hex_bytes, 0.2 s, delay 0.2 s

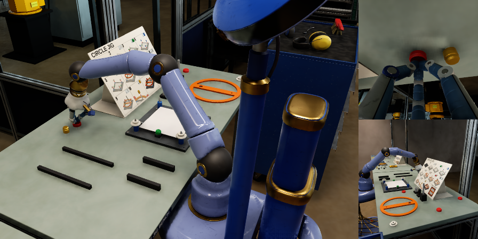R -417 718 1151, -26 94 23, -93 -18 -33, 0, tips 0 -5 147, 5 5 147, -7 5 147. Base. Camera 747, 0 53 85, 100 0 0

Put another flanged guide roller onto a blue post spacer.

9407EA798800800800FFF800800800800800800800800800800800800
